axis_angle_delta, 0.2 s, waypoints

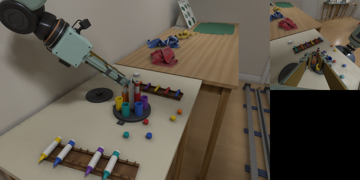R 811 -56 122, -45 -55 -70, -77 64 -1, 26. Camera 497 432 407, 40 -77 -50, -89 -45 -2

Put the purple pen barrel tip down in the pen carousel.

position: 0.0 1.3 1.4; rotation: 0.74 0.43 0.52 0.8
